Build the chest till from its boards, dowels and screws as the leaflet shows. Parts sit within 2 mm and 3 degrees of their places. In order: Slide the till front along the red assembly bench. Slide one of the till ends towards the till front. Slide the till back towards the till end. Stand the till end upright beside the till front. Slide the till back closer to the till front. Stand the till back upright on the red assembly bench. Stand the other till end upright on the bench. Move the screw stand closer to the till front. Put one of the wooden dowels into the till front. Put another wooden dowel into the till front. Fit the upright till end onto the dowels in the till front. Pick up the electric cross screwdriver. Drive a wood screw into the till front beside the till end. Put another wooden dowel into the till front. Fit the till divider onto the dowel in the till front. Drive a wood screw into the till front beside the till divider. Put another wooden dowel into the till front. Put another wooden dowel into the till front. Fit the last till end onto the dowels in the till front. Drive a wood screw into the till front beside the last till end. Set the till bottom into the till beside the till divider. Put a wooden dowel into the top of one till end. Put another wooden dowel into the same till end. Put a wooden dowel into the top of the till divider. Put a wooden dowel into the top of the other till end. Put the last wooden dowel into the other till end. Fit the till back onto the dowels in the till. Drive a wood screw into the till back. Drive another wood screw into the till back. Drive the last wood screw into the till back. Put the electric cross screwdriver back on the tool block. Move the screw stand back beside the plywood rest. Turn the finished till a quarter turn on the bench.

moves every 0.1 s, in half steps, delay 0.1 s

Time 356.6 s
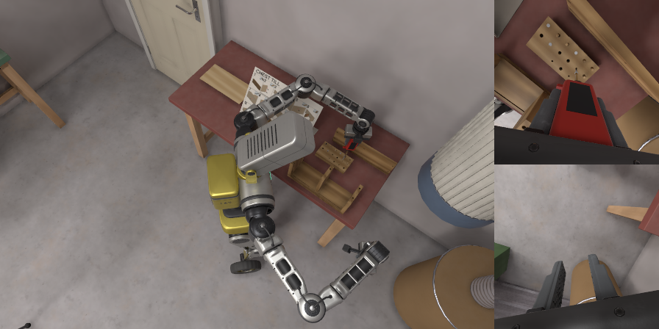C565 R606834303500600500510500599032e548787261 L620841441499600500599501486042e558775475

hold
hold
R488502502506512506518
R476504503514526514500
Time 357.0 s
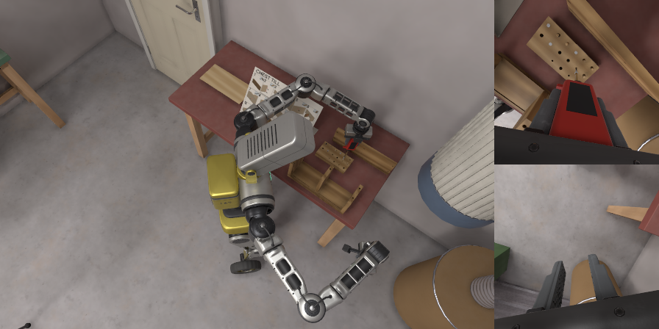C565 R606834303499600501512499599032e548787261 L621841441500600500599500486042e558775475

R466510509521544523500
R461516519527560533500
R463516527529566539500
R469512533527568543500
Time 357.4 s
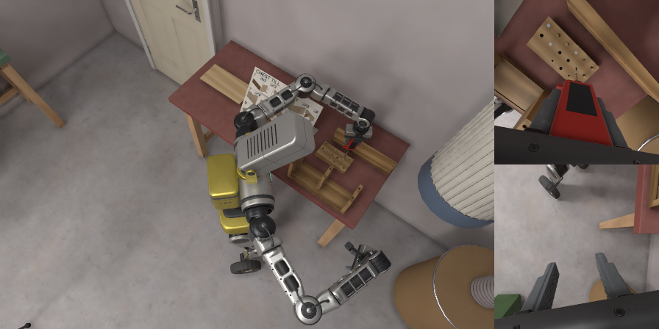C565 R599837306483596521549489587050e545788259 L621841441500600500599500486042e558775475

R475510537523568545500
R479508539521566549500
R483504537518564551500
R489500536516562553500
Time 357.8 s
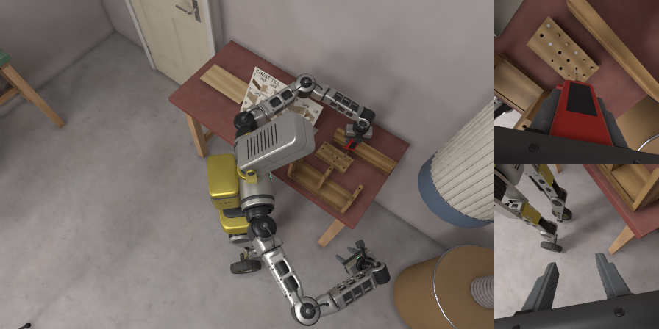C565 R593839315468579553590506544050e544792258 L621841441500600500599500486042e558775475

R495498536514560556500
R497498538514558560500e504506502
R501498536514556562500
R505496534512552562500
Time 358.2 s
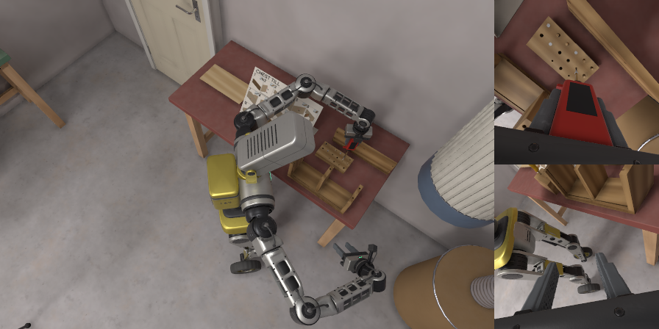C565 R592839322466559573591541509050e544793258 L621841441500600500599501486042e558775475

R507496534512548566500
R509494532512546568500
R511494530512544570500
R511496530514540572500
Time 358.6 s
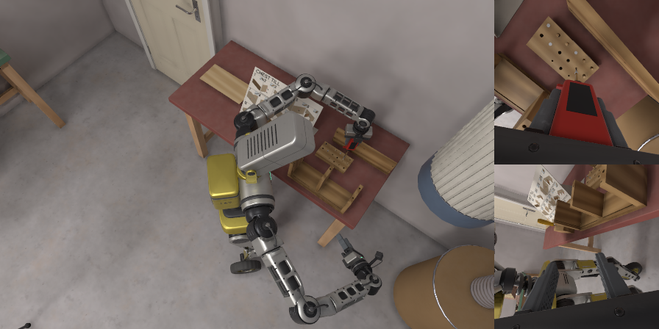C565 R594837331473532591550585485050e544797259 L621841441500600500599500486042e558775475

R513498528516536575500
R515498526516534577500
R515500526516530577500e504510504
R513502528518526577500
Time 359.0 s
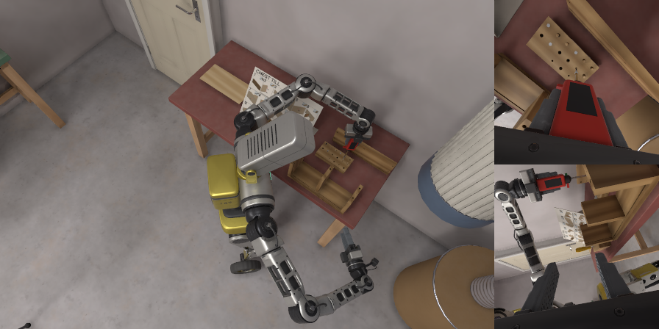C565 R597837336484511598498599489050e544800260 L621841441500600500599500486042e558775475

R515502526518522579500
R515504524520518579500
R513506526522516579500
R509510526524514581500
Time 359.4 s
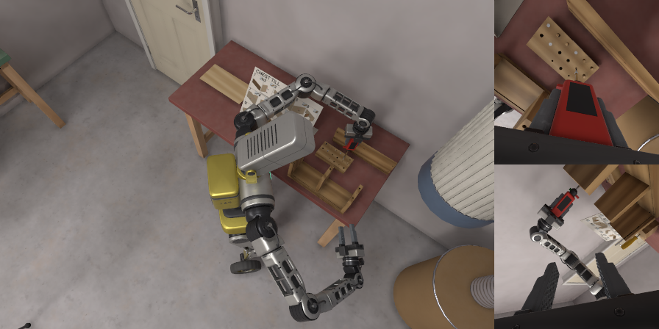C565 R600838343502489599434575509050e545804262 L621841441500600500599500486042e558775475

R509512526526510579500
R509514526526506579500e510520512
R507516526528504579500e510516512
R505520526530504579500e508520512
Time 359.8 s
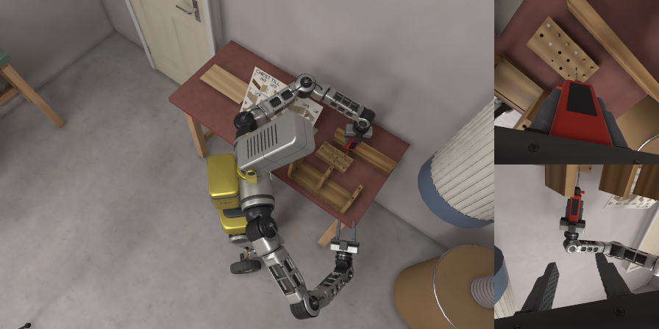C565 R603841349519476595405519524050e547809264 L621841441500600500599500486042e558775475

R501522526530502577500
R499522528532500577500
R497524530534498577500
R495528534536496575500
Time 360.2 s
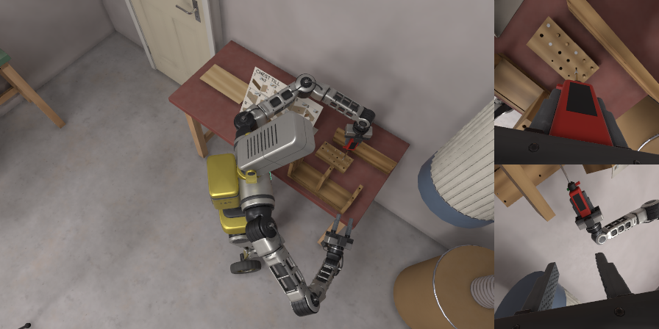C565 R603846355536470588413456520050e548814267 L621841441500600500599501486042e558775475

R493530534536494575500
R491528536536494575500e507524518
R487530538536494575500e509522520
R485532540538492573500
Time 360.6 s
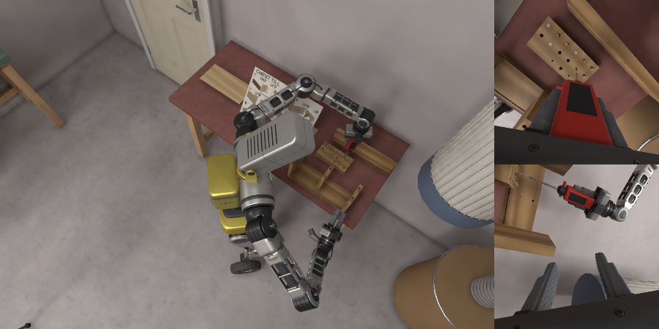C565 R601853363550471582453412498050e549820271 L621841441500600500599501486042e558775475

R483532539540492573500
R479532541540492573500
R475532541540492573500
R475532543542492571500
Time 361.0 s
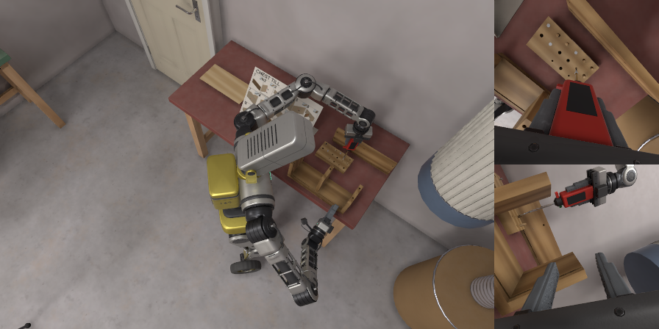C565 R597860371559477578501404471050e549825275 L621841441500600500599500486042e558775475

R471530545542492571500e503526526
R469530547542492573500
R466530549542492571500
R464530553542492571500
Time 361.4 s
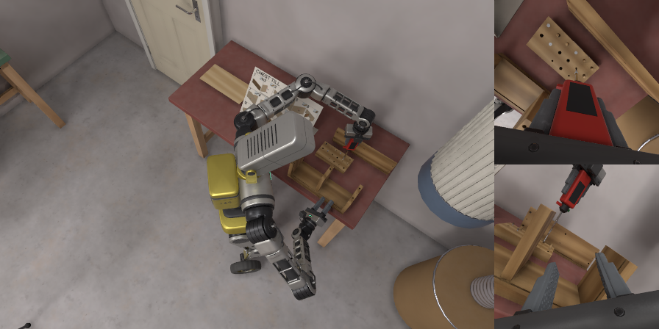C565 R589868383565488575556440443050e549833282 L621841441500600500599501486042e558775475

R464530557540492571500
R466528559538492567500e501526536
R474522549530494553500e505520534
R485518534519496535500
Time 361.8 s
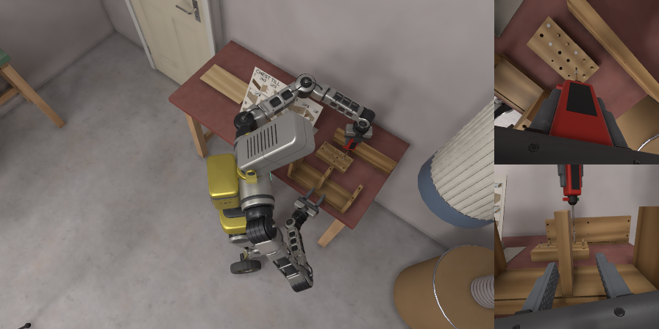C565 R582874396564499577577491436050e549839290 L621841441500600500599500486042e558775475

R491510518510498516500
hold
R500500500500500500500
hold
R502500500
R510498508
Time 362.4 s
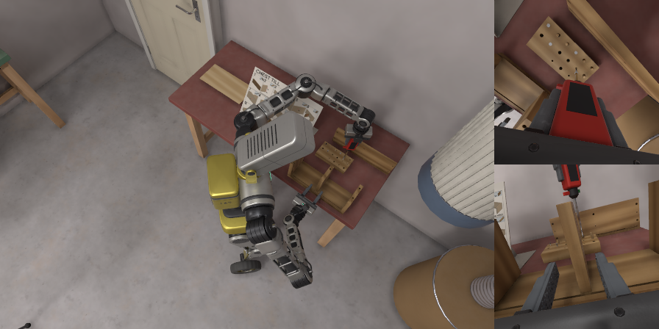C565 R581875398563500578578500437050e548841292 L621841441500600500599500486042e558775475

R517498519
R527500533
R535500545
R537498547
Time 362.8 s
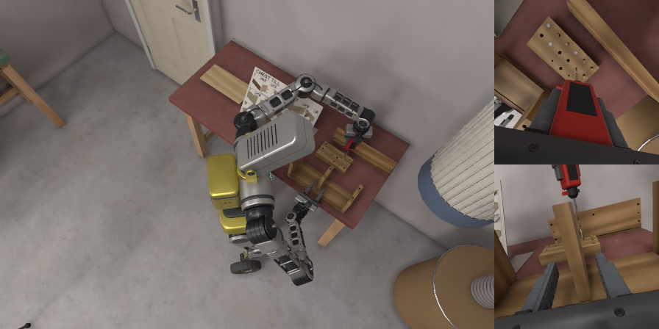C565 R586875404563500578578500437050e551842298 L621841441500600500599500486042e558775475

R535498545
R531498537e519500539
R525500529
R517500519
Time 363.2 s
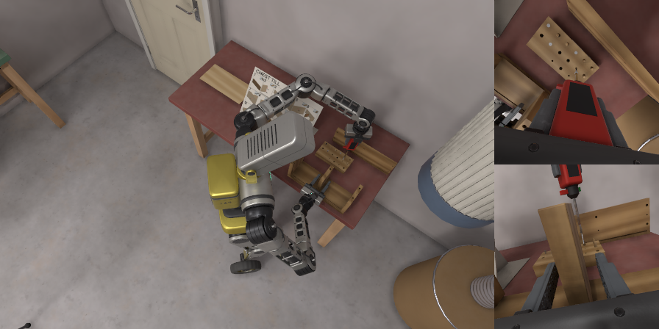C565 R593875413563500578578500437050e555842306 L621841441500600500599500486042e558775475

R510500510500502502500
R504500504
hold
hold
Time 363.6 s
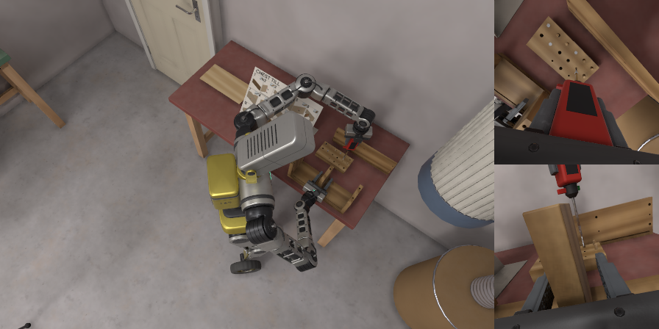C565 R595875415564500577577500436050e555843308 L621841441500600500599500486042e558775475

R500498500500500500460
R500498500500500500460
R500500500500500498460
R500500498500500500482
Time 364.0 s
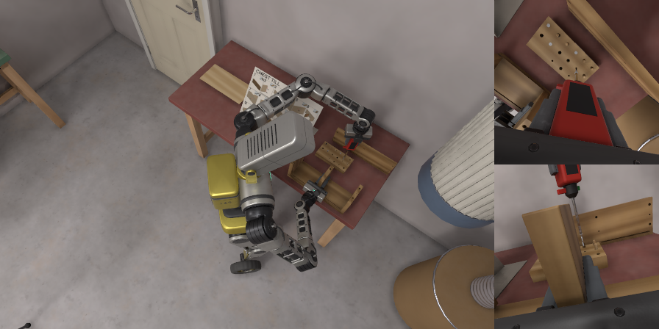C565 R595874415563500577577500437018e555843308 L621841441500600500599500486042e558775475

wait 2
R500498498
R500492498
R500482498
R500466498
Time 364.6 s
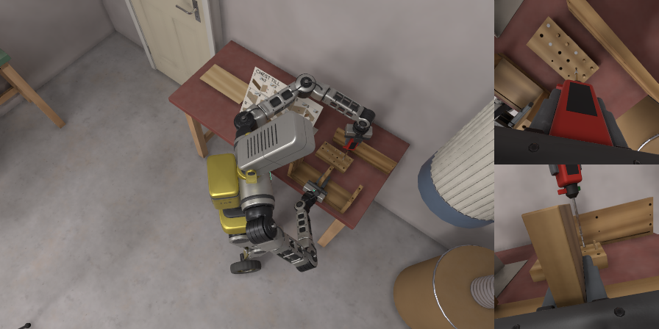C565 R595874415563501577577500437018e555843307 L621841441499600500599501486042e558775475

R498448502
R498440502500500498500e514482486
R500446502
R500460502
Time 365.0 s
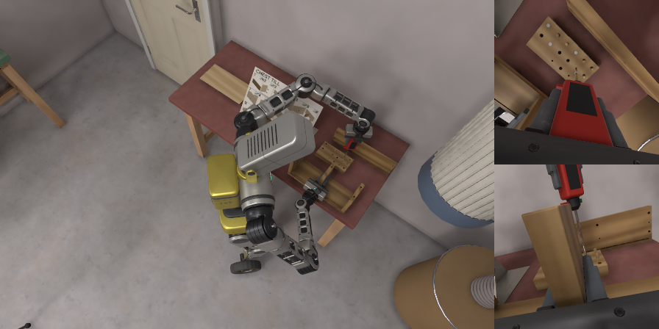C565 R595864415564501577577500436018e557840304 L621841441500600500599501486042e558775475

R498476500
hold
hold
hold
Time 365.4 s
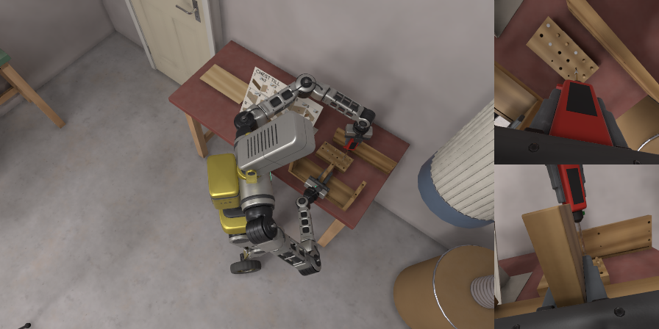C565 R595861415564501577577500436018e557839303 L621841441499600500599501486042e558775475

hold
hold
hold
R498494500
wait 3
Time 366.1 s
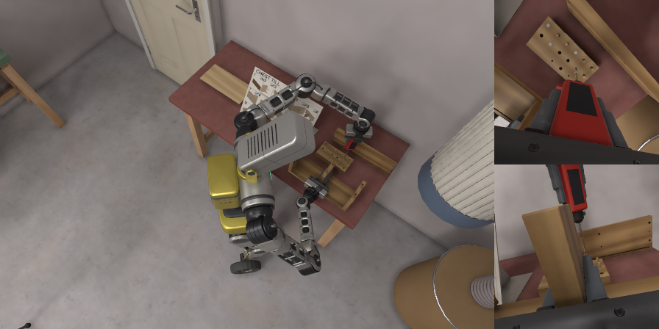C565 R595861415564501577577500436018e557839303 L621841441499600500599501486042e558775475

R498488500494500492500
R498478500485498482500
R498466500475498467500
R500458500467500457500e530470499
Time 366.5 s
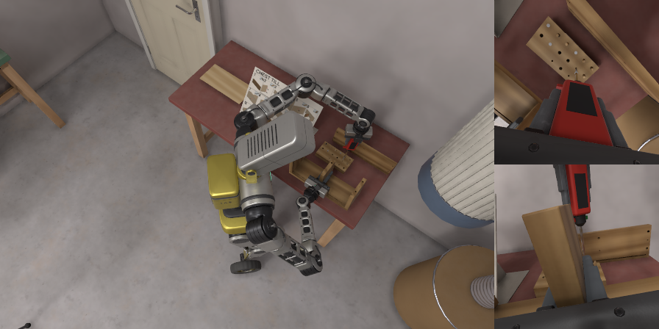C565 R595857415563500578576481438018e559837303 L621841441499600500599501486042e558775475

R500450500461500451500e536462501
R500448502459498451500e536458499
R500450502459498451500e534458501
R500454500460500449500e532458505
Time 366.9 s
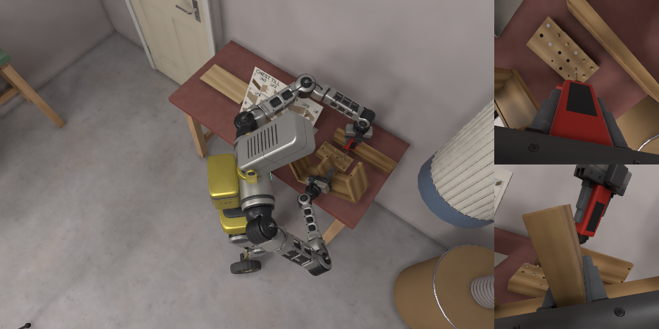C565 R595848415563500578564442449018e565830302 L621841441499600500599501486042e558775475

R500462500460500447500e530458509
R498472502460500449500e526460511
R498484502460500449500e524464513
R500490502460500449500
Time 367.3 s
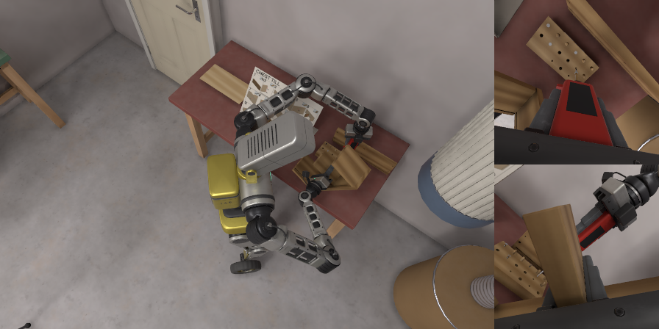C565 R595841415563500578533410473018e572821304 L621841441499600500599501486042e558775475

R500494502458500449500
R500494500458500449500
R498496500460498449500
R500496500460498449500e517466519
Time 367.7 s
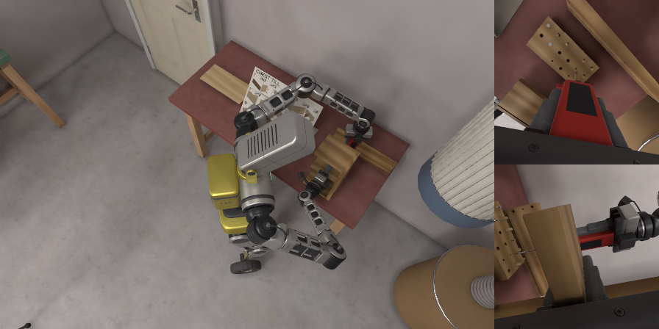C565 R595841415563500578494400504018e576815307 L621841441499600500599501486042e558775475

R500498500458500449500
R500502500458500449500
R498514500460500449500e509482524
R500524498460500449500e503496520
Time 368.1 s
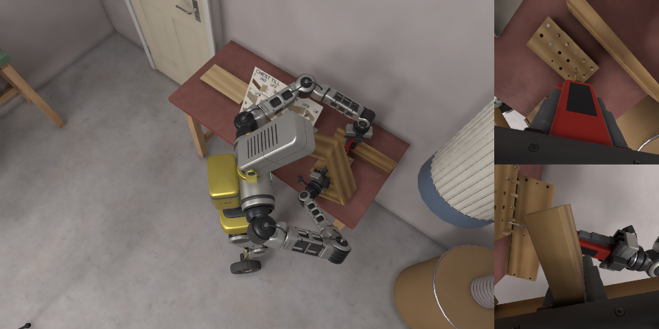C565 R595843415562499578453420537018e580807312 L621841441500600500599501486042e558775475

R498536500460500449500e496518512
R500546500459500451500e490534508
R498562500459500451500e484546508
R498572498459500451500e480552509
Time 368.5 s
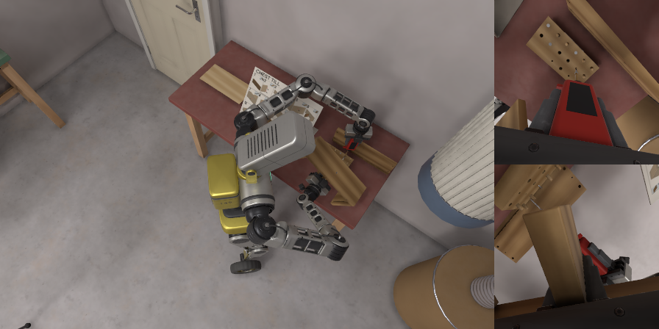C565 R595852415562499578430454555018e579811314 L621841441499600500599501486042e558775475

R496578498461500455500e474556509
R498574498467500461500e470558507
R500558498479500473500e472548505
R500542498490500488500
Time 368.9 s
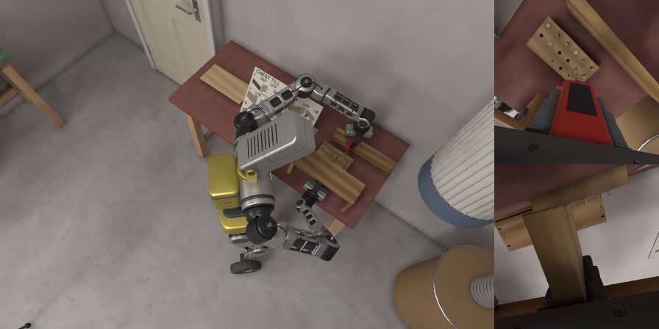C565 R595871415562499579421498562018e572826316 L621841441499600500599501486042e558775475

R500520500
R498508500
R500500500498502500500
hold
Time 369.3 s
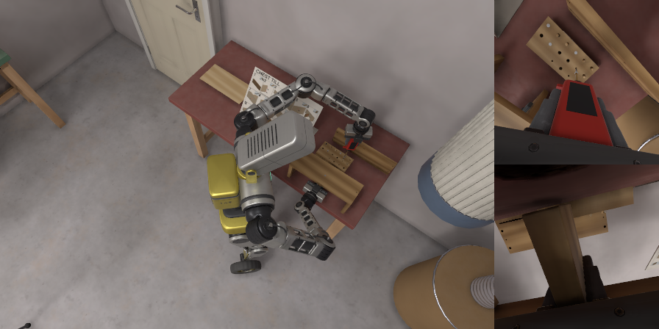C565 R595874415562499579421501562018e570828317 L621841441499600500599501486042e558775475

hold
R498496500502500502500
hold
hold
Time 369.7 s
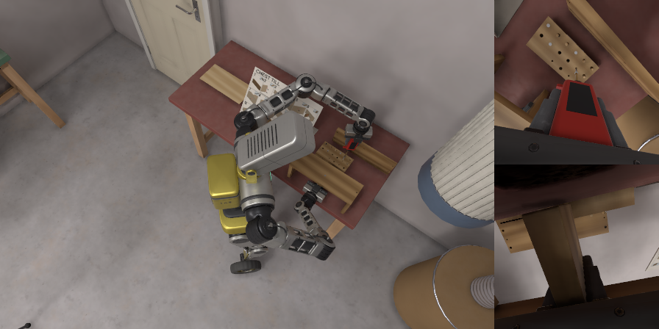C565 R595874415562499578422501562018e570828317 L621841441499600500599501486042e558775475

hold
L498476492
L499452482
L501422468
L501400460
